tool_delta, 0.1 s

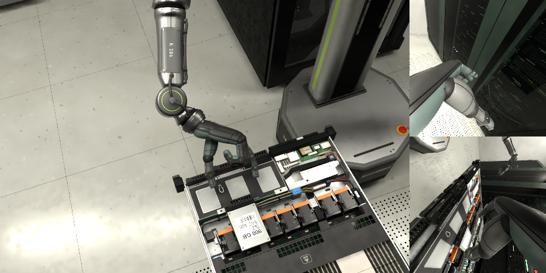R 28 912 430, 19 60 -78, 97 0 23, 64, tips 17 0 148, 18 111 149, 7 52 88, -12 48 78, -26 46 71. L 1067 859 508, -17 60 -79, -98 -14 11, 114, tips 18 13 147, 25 -124 148, 5 -124 149, -15 -125 145, -33 -123 122. Camera 1741, -4 86 52, 100 5 0

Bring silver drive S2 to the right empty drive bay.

R472501531494502495499t500500500i500500500m500500499r500500500l500500500 L500500500500500500500
